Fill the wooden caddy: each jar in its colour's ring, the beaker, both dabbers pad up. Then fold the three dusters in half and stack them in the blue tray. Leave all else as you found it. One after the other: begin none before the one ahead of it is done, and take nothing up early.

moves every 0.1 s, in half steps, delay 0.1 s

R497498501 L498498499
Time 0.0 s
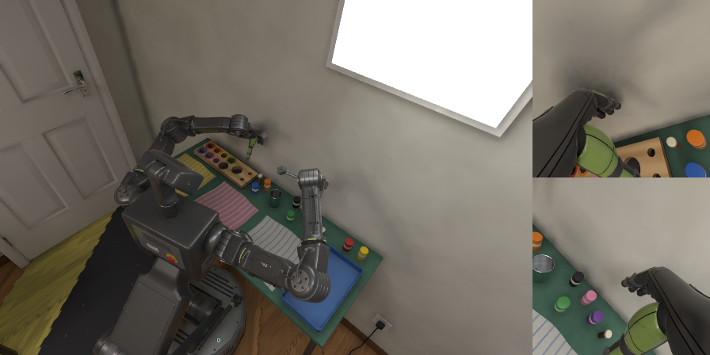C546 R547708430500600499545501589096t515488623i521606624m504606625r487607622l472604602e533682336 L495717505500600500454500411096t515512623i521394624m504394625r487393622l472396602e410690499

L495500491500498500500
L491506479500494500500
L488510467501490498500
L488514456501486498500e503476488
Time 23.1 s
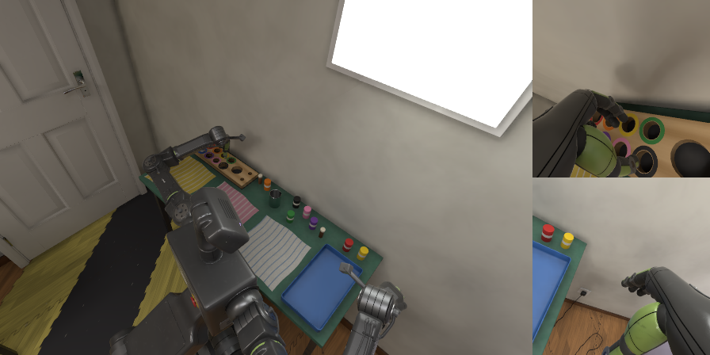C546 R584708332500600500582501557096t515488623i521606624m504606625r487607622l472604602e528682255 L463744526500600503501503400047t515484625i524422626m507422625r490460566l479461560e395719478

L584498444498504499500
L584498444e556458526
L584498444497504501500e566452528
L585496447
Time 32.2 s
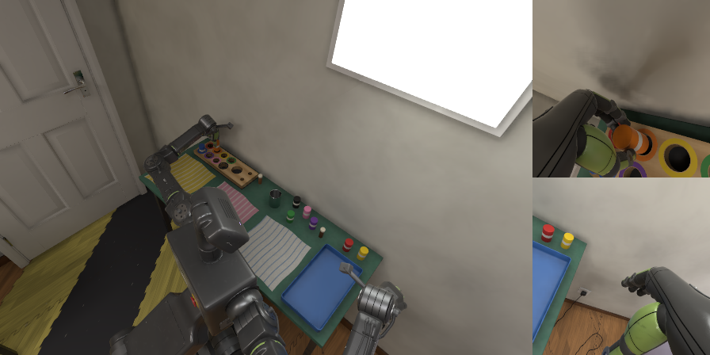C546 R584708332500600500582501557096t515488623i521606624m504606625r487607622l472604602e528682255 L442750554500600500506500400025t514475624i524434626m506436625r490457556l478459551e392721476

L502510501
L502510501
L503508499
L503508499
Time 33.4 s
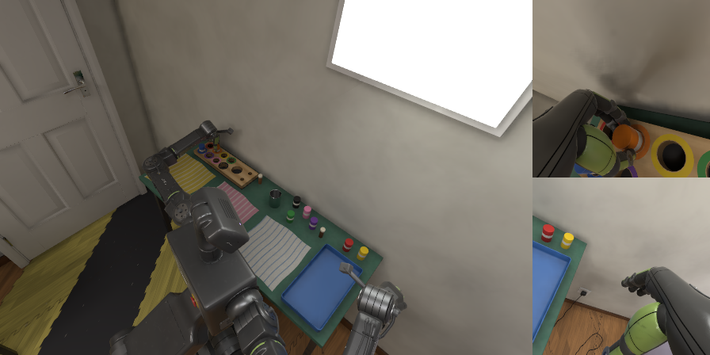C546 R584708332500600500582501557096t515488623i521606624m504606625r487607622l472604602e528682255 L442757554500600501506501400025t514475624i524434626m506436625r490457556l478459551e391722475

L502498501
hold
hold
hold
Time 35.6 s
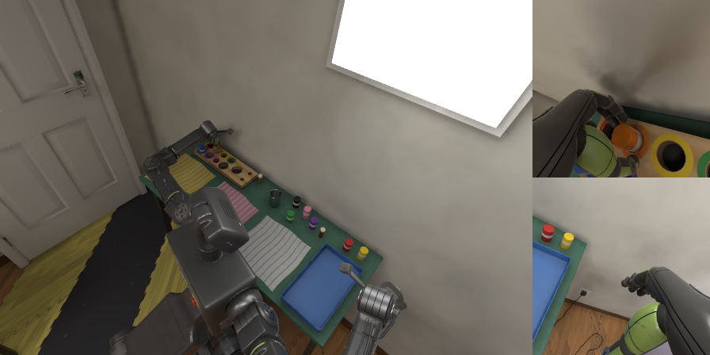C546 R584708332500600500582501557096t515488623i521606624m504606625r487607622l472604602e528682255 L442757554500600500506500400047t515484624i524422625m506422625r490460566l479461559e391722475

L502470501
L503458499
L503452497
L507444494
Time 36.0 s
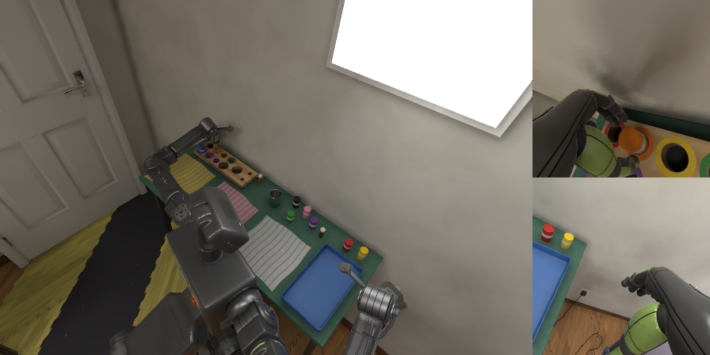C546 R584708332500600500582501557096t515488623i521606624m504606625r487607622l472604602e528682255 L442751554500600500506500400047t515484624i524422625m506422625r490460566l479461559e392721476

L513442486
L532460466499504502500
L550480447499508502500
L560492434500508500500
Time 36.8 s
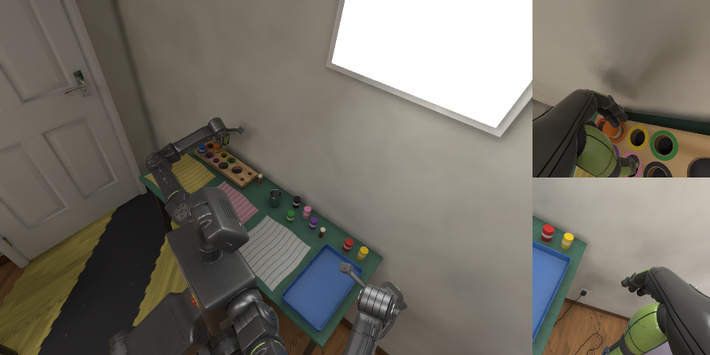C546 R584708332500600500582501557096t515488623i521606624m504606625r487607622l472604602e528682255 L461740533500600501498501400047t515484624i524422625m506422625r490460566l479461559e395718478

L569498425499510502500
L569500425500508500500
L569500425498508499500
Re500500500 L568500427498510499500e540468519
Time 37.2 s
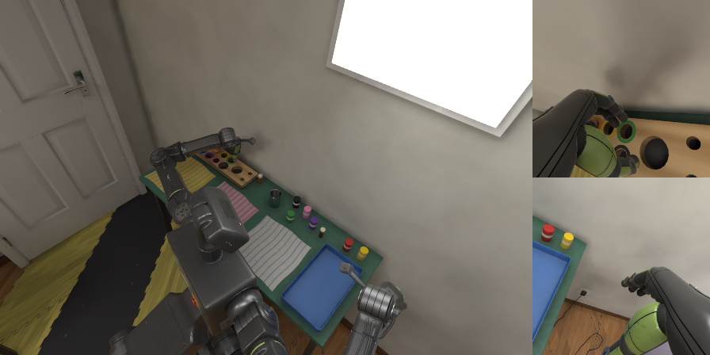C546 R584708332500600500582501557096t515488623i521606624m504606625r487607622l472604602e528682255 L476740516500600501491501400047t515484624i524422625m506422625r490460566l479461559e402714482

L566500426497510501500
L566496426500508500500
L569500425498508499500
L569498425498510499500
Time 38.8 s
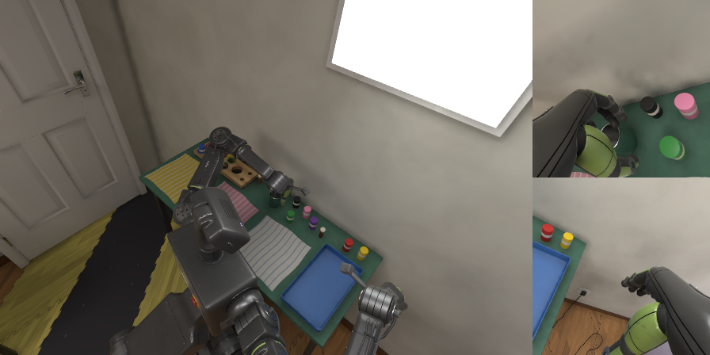C546 R585708332499600500582501557096t515488623i521606624m504606625r487607622l472604602e528682255 L533741451499600500466500406047t515484624i524422625m506422625r490460566l479461559e467684478

L525522471498504499500
L514528487
L503528497
L500522500501500498500
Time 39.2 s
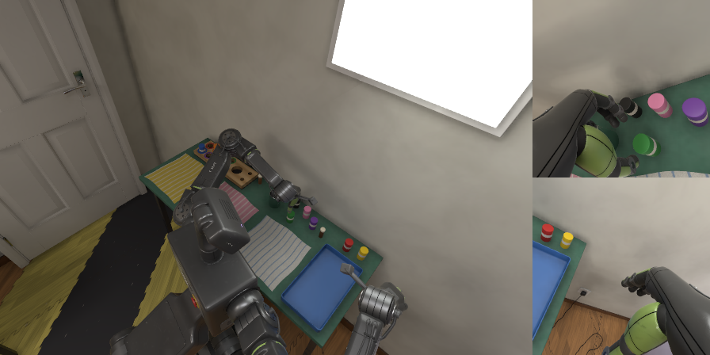C546 R585708332499600500582501557096t515488623i521606624m504606625r487607622l472604602e528682255 L537746447499600500464500407047t515484624i524422625m506422625r490460566l479461559e473685476

L497516501
hold
L499500502
hold
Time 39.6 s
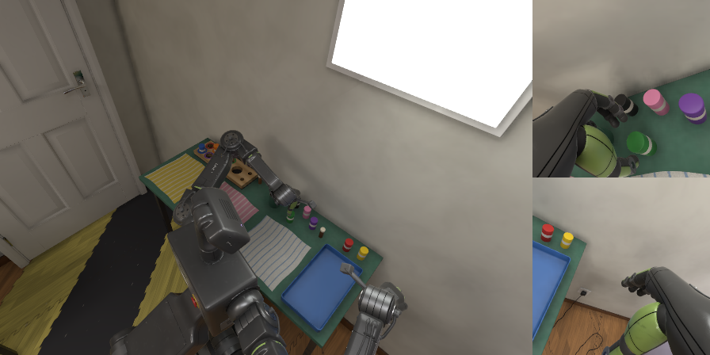C546 R585708332499600500582501557096t515488623i521606624m504606625r487607622l472604602e528682255 L537748447500600500464500407047t515484624i524422625m506422625r490460566l479461559e474687476

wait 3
L497500503
hold
L497500503
hold
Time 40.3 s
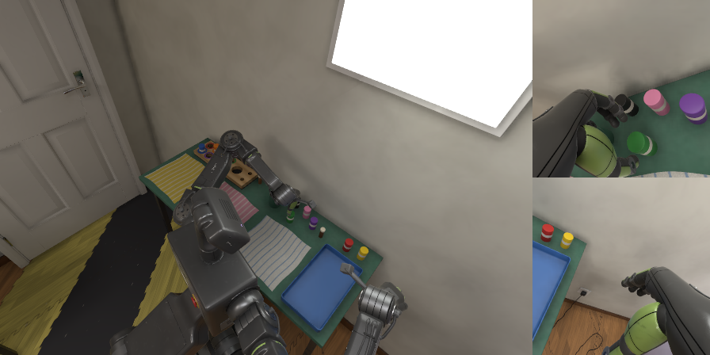C546 R585708332499600500582501557096t515488623i521606624m504606625r487607622l472604602e528682255 L536749447500600500464500407047t515484624i524422625m506422625r490460566l479461559e473687476

hold
hold
L497508501
L497520503
L498528504
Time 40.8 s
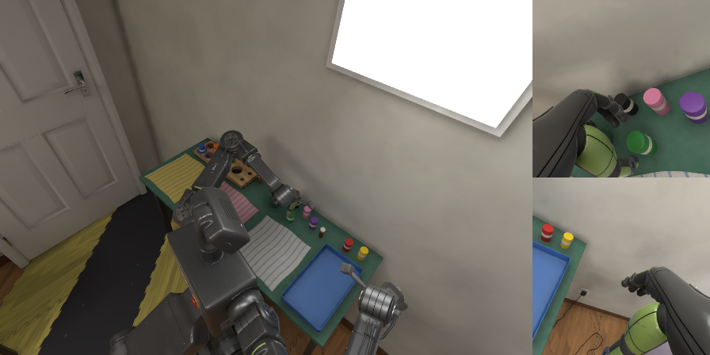C546 R585708332499600500582501557096t515488623i521606624m504606625r487607622l472604602e528682255 L536752447500600500464500407047t515484624i524422625m506422625r490460566l479461559e474688477

L499532502
L497530501
L497524501
L499518502
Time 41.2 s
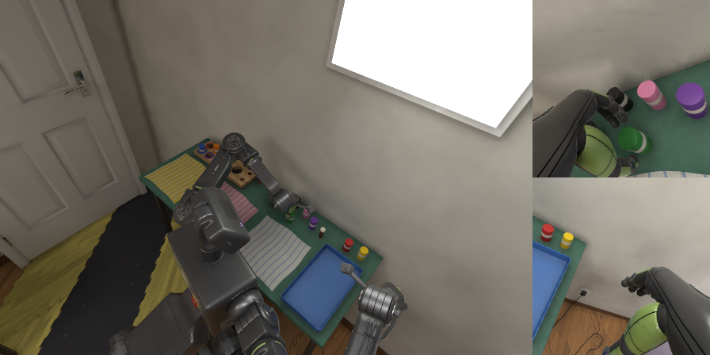C546 R585708332499600500582501557096t515488623i521606624m504606625r487607622l472604602e528682255 L536757447499600500464500407047t515484624i524422625m506422625r490460566l479461559e475691477

L500512500
hold
hold
hold
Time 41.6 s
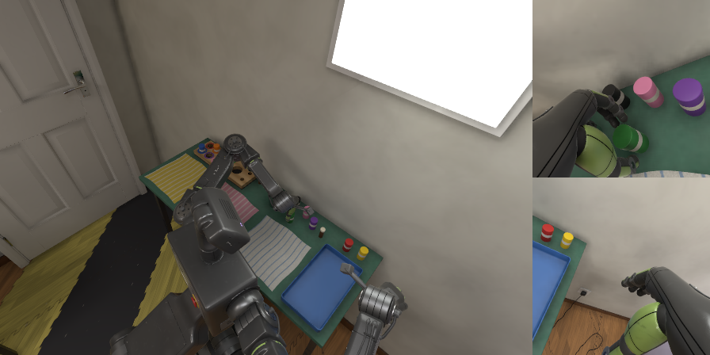C546 R585708332499600500582501557096t515488623i521606624m504606625r487607622l472604602e528682255 L536759447500600500464500407047t515484624i524422625m506422625r490460566l479461559e476692477

Lt500495500i500505500m500505500
hold
L499500502t500495500m500505500
Lt500496500i500504500m500505500
Lt500496500i500504500m500505500
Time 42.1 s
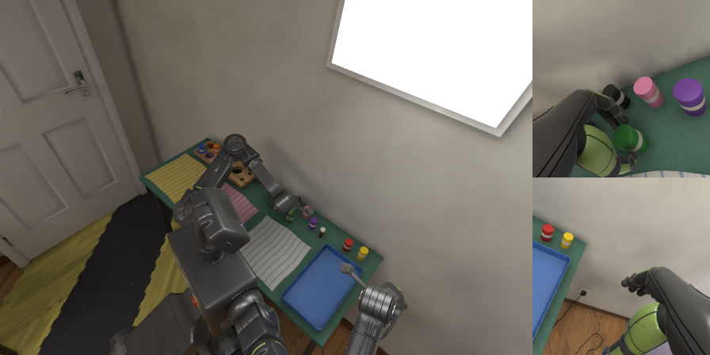C546 R585708332499600500582501557096t515488623i521606624m504606625r487607622l472604602e528682255 L536759447500600500464500407036t515479624i524427625m506428625r490460566l479461559e476692478

Lt500496500i500504500m500505500
Lt500496500i500504500m500505500
Lt500496500i500504500m500505500
Lt500501500i500499500m500505500
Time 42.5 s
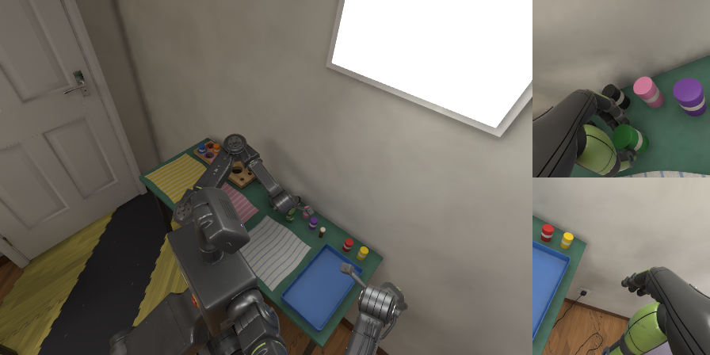C546 R585708332499600500582501557096t515488623i521606624m504606625r487607622l472604602e528682255 L536759447500600500464500407028t515476625i524432625m506434626r490460566l479461559e476692478

Lt500497499i500501500m500501499
Lt501491498i499503499m500503498r500500498l500500499
Lt501485497i499506499m500504498r500500497l501500497
Lt500489498i499505499
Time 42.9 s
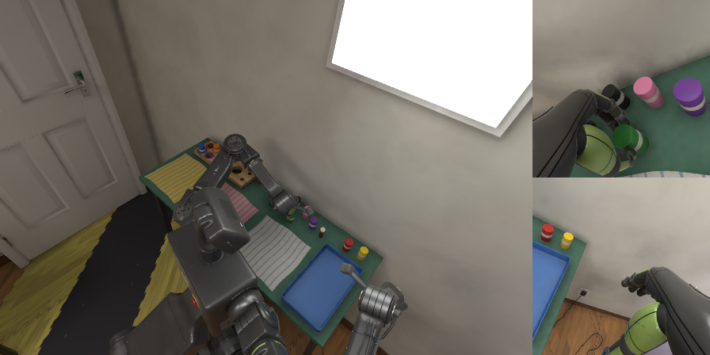C546 R585708332499600500582501557096t515488623i521606624m504606625r487607622l472604602e528682255 L536759447500600500464500407026t515475624i523432625m506434625r490460564l479461558e476692478

Lr500500497l501499497
Lr500500497l501499497
Lt501490498m500505498
Li500506499r500500497l500500498
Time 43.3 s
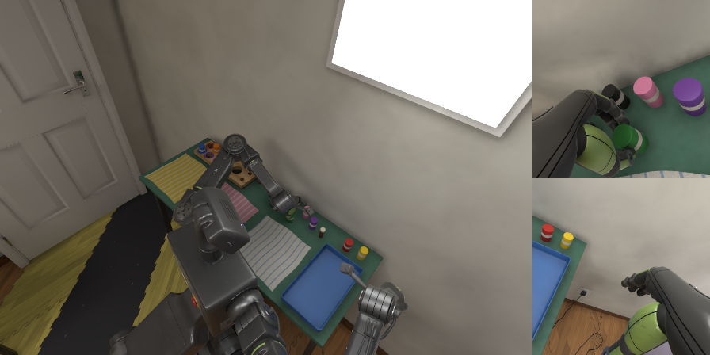C546 R585708332499600500582501557096t515488623i521606624m504606625r487607622l472604602e528682255 L536759447500600500464500407026t515474624i523432625m506434625r490460561l479460554e476692478

L497496501l500500498
L497488501t501489497r500499497
L499476502m500505498l500499498
L499462502t501488497
L499450502m500506498r499499498
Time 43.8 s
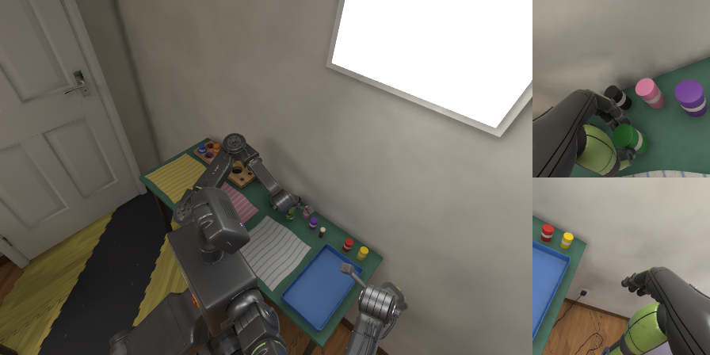C546 R585708332499600500582501557096t515488623i521606624m504606625r487607622l472604602e528682255 L536756447500600500464500407026t515474624i524432625m506434625r491459558l479460552e474690477

L499440502i499506498l500499499
L497430503t501488497r499499499e482464492
L489426511t501487497r500498499e472462495
L479428524500498500500m499506498
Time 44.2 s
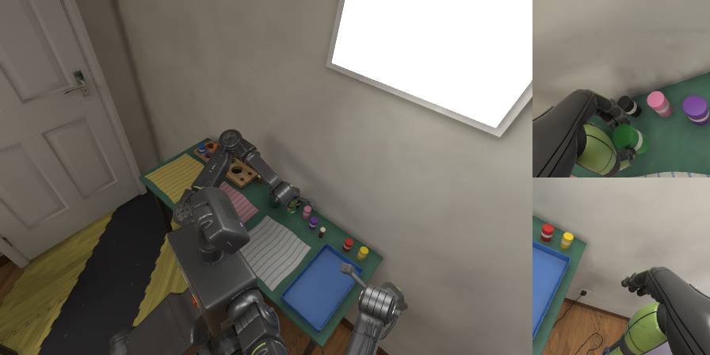C546 R585708332499600500582501557096t515488623i521606624m504606625r487607622l472604602e528682255 L536742448500600500464500407026t515474624i524432625m507434625r490458556l478459551e470683476

L460454548500492500500i499507499r500499500
L443484569500490500500t501486497
L433500580500490500500
L433500580500488500500
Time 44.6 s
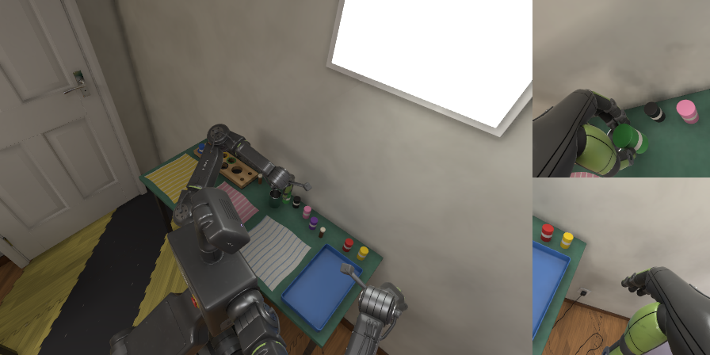C546 R585708332499600500582501557096t515488623i521606624m504606625r487607622l472604602e528682255 L526734459500600500469500405025t515474624i524432626m506434625r490457556l478458550e454684482

L434498579500488500500
L435498577500490500500
L437500578502490501500e415528510
L437500578502488501500
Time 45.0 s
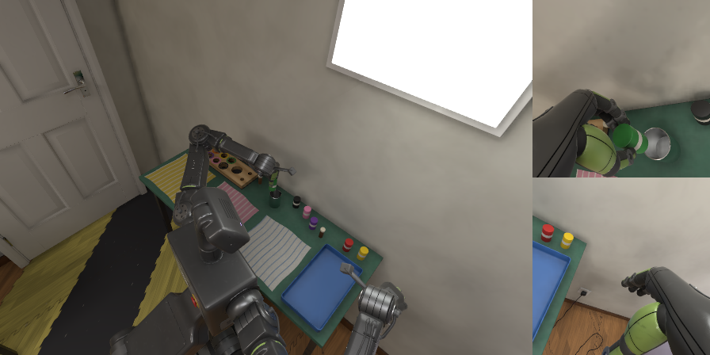C546 R585708332499600500582501557096t515488623i521606624m504606625r487607622l472604602e528682255 L512734476500600500477500403025t515474624i524432626m506434625r490457556l478458550e435691486

L437498578500488500500
L435500577500488500500
L434500579502488501500
L436500579502488501500
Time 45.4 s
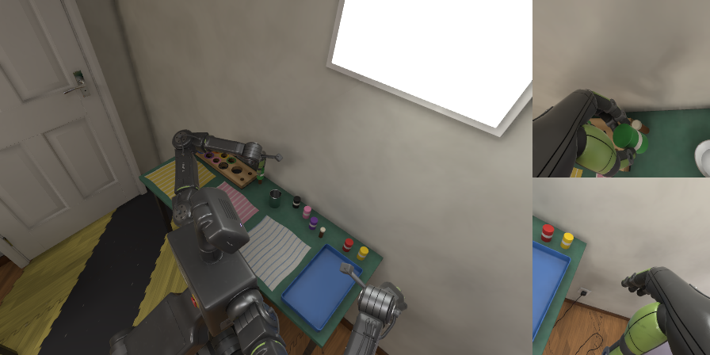C546 R584708332499600500582501557096t515488623i521606624m504606625r487607622l472604602e528682255 L498734493500600500486500401025t515474624i524432626m506434625r490457556l478458550e418700486

L437498578502490501500
L437498578502490501500
L437500578500488500500
L437500578500488500500
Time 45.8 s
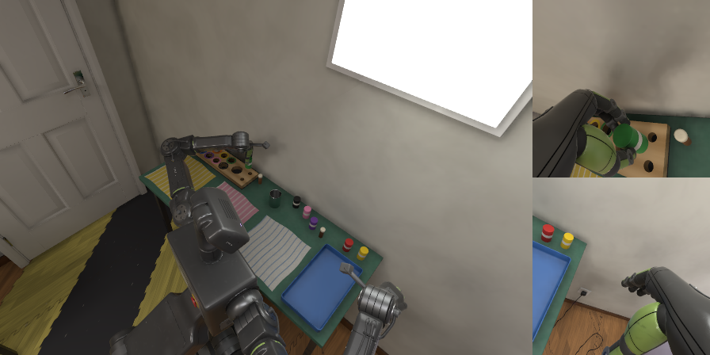C546 R584708332499600500582501557096t515488623i521606624m504606625r487607622l472604602e528682255 L484734511500600501494501400025t515474624i524432626m506434625r490457556l478458550e407708484

L438498576503490499500
L440500577503490499500
L442502571502490501500
L449508563502490501500
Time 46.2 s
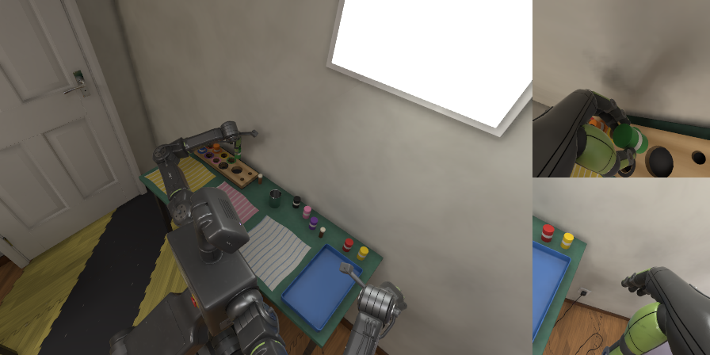C546 R584708332499600500582501557096t515488623i521606624m504606625r487607622l472604602e528682255 L470734527501600501502501400025t515474624i524432626m506434625r490457556l478458550e400714481

L467526542500492500500
L484544522
L495548507
L502540501
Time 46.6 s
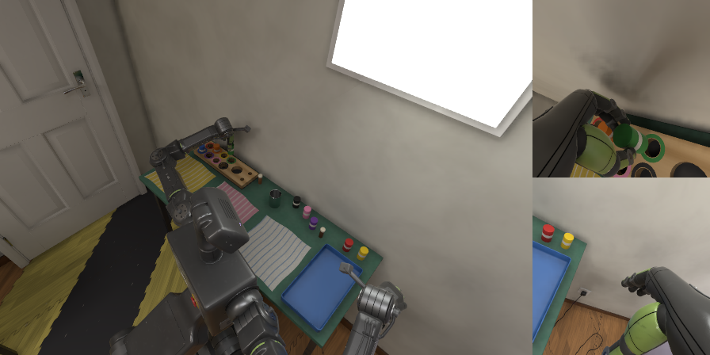C546 R584708332500600500582501557096t515488623i521606624m504606625r487607622l472604602e528682255 L463743535500600501506501400025t515474624i524432626m506434625r490457556l478458550e397717479

L503528499
L503518499
L503510499
hold
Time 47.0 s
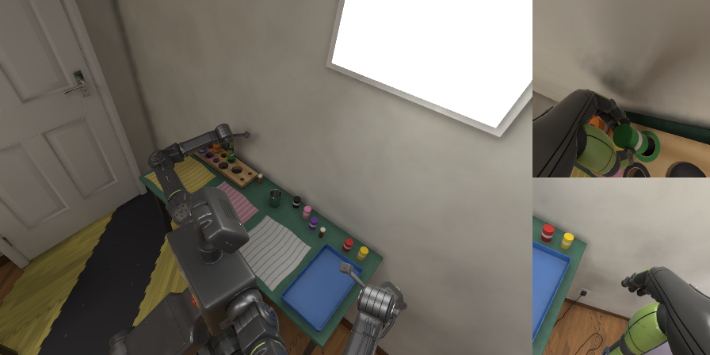C546 R584708332500600500582501557096t515488623i521606624m504606625r487607622l472604602e528682255 L463748535500600501506501400025t515474624i524432626m506434625r490457556l478458550e396718479

Lt501487497i498508498
hold
hold
hold
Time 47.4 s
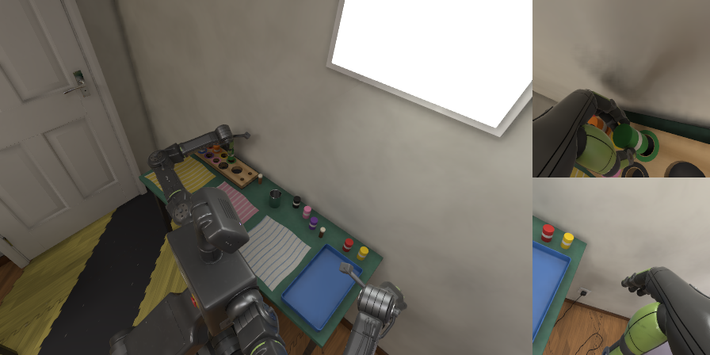C546 R584708332500600500582501557096t515488623i521606624m504606625r487607622l472604602e528682255 L463748535500600501506501400026t515474624i523432626m506434625r490457556l478458550e396718479

L503498499
L504498500
hold
hold
hold
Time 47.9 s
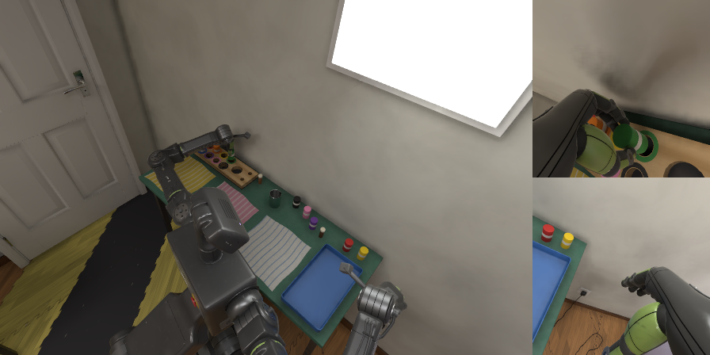C546 R584708332500600500582501557096t515488623i521606624m504606625r487607622l472604602e528682255 L463748535500600501506501400026t515474624i523432626m506434625r490457556l478458550e397718479

L501500498503500499500
L501502498
L500506500501500498500
L500506500502500496500
L499508497
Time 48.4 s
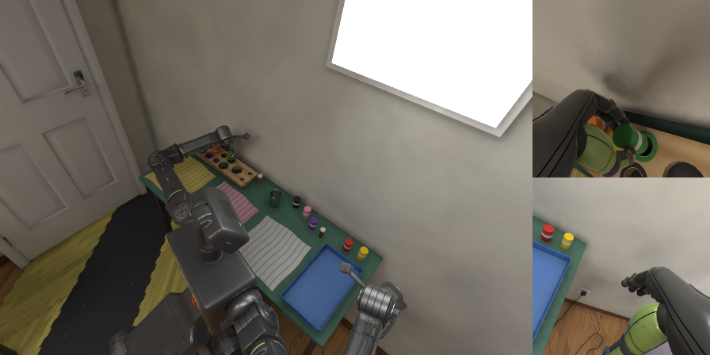C546 R584708332500600500582501557096t515488623i521606624m504606625r487607622l472604602e528682255 L463749535502600502506502400026t515474624i523432626m506434625r490457556l478458550e395719478

L499508497
L503508499
L502508501
L502510501
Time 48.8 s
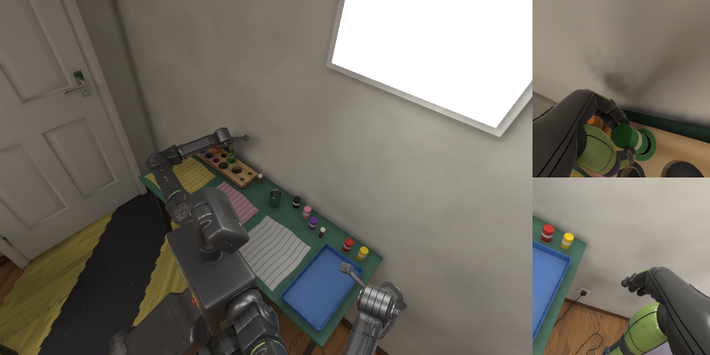C546 R584708332500600500582501557096t515488623i521606624m504606625r487607622l472604602e528682255 L463751535503600503506503400026t515474624i523432626m506434625r490457556l478458550e395719477

L502510501
L502510501
L500508500
L501508498
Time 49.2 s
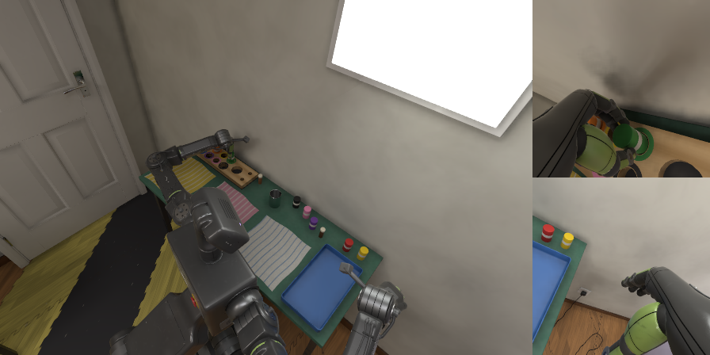C546 R584708332500600500582501557096t515488623i521606624m504606625r487607622l472604602e528682255 L463753535503600503506503400026t515474624i523432626m506434625r490457556l478458550e394720477

L503508499
L502508501
L502508501
L500510500
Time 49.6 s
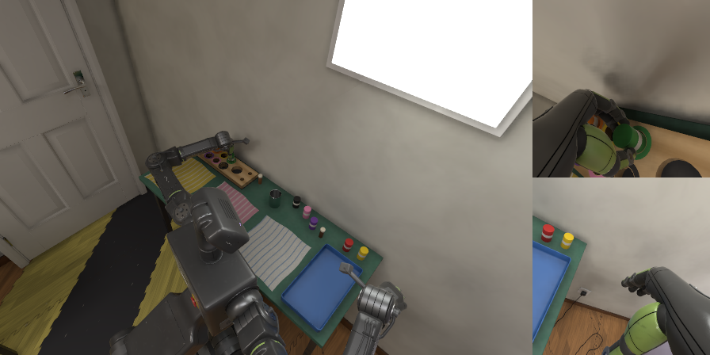C546 R584708332500600500582501557096t515488623i521606624m504606625r487607622l472604602e528682255 L463755535503600503506503400026t515474624i523432626m506434625r490457556l478458550e394720477

L500508500
L502506501
L503506499
L503504499
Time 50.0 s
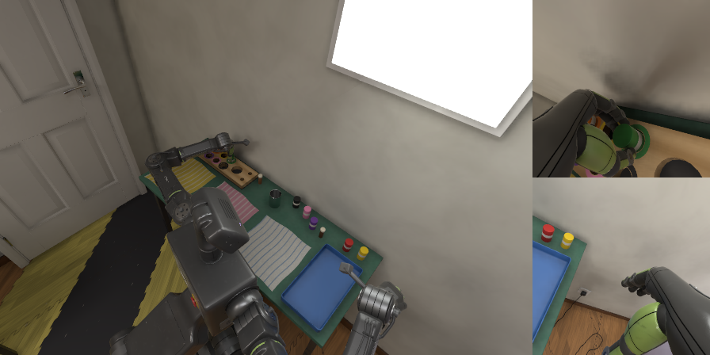C546 R584708332500600500582501557096t515488623i521606624m504606625r487607622l472604602e528682255 L463757535503600503506503400025t515474624i523432626m506434625r490457556l478458550e394720477

L502498501
L502498501500500500500
L502500501t500487497i500508498m500505499
hold
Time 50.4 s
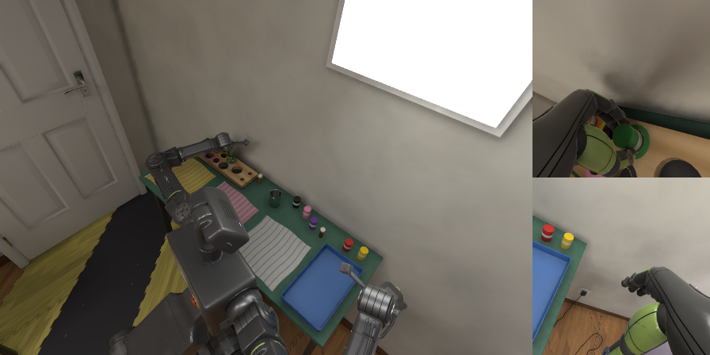C546 R584708332500600500582501557096t515488623i521606624m504606625r487607622l472604602e528682255 L463757535503600503506503400026t515474624i523432625m506434625r490457556l478458550e394720477

hold
hold
Lt501488497
Lt501494499i499504499m500503499
Lt500501500i500499500m500499500
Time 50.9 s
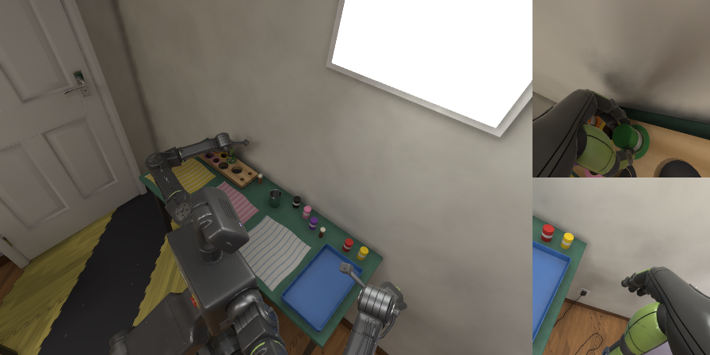C546 R584708332500600500582501557096t515488623i521606624m504606625r487607622l472604602e528682255 L463757535503600503506503400025t514474624i524432625m506434626r490457556l478458550e394720477

Lt500502500i500497500m500497500
Lt500504500i500496500m500496500
Lt500510500i500490500m500488500r500502502l500501502
Lt501508500i500493500m500490500r500502504l500502505
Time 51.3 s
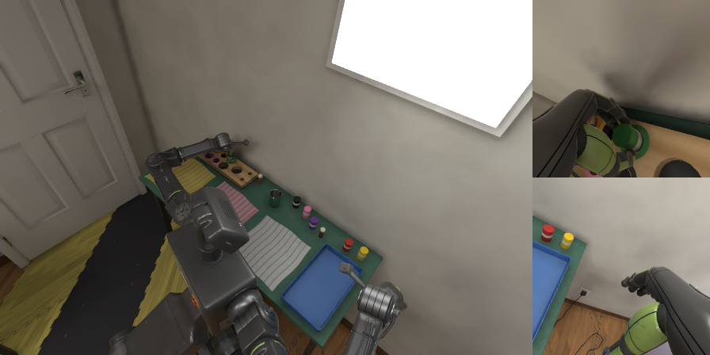C546 R584708332500600500582501557096t515488623i521606624m504606625r487607622l472604602e528682255 L463757535503600503506503400033t514477624i524428626m506430626r490457556l478459551e394720477

Lm500494500r500502507l500501504
Ll501501506
Lr500500502
Lr500500502l501501504
